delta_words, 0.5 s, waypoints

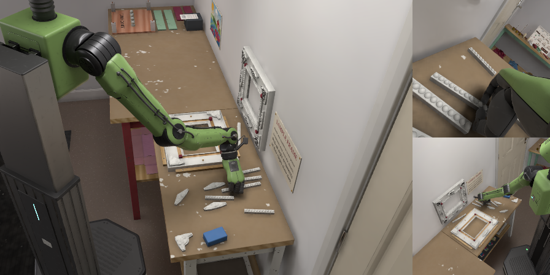R 157 1172 1080, 0 100 -2, 29 -1 -96, 2, tips 18 34 106, 18 59 107, 7 43 70, -10 40 62. Base. Camera 1171, 2 64 77, 100 -3 0

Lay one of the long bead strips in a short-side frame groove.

R up 22 away 1 tipnear 2 cw 1 close 2t501506497i501494497m500500496r500500497 B500500500
